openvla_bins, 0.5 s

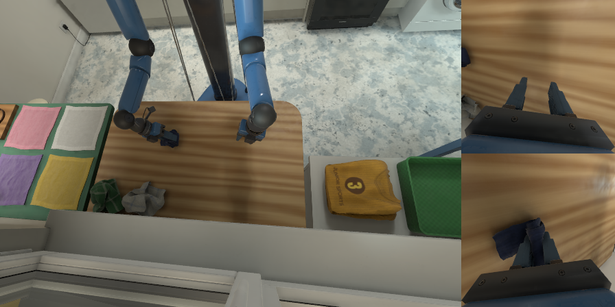R -273 -70 964, 61 27 74, 79 -16 -59, 23. L 59 -61 851, -19 25 95, 96 25 13, 44. Base. Camera 1028, -12 -32 -94

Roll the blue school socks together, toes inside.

131 129 130 129 115 132 60 128 128 128 128 128 128 120 128 128 128
